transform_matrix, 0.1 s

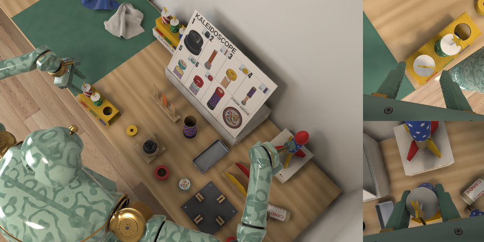R 484 -537 225, 33 -17 -93, -43 -90 1, 37. L 468 252 131, 16 -36 -92, -93 -37 -1, 55. Base. Camera 63 -419 1416, 32 17 -93, 45 -89 -1
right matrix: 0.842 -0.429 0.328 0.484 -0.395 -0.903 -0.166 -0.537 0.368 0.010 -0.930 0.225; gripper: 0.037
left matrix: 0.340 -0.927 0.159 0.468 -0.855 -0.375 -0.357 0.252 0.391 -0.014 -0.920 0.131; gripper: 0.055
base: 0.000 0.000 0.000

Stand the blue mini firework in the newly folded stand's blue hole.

right matrix: 0.882 -0.332 0.335 0.478 -0.311 -0.943 -0.117 -0.480 0.355 -0.001 -0.935 0.223; gripper: 0.033
left matrix: 0.342 -0.927 0.154 0.469 -0.854 -0.375 -0.360 0.283 0.391 -0.009 -0.920 0.163
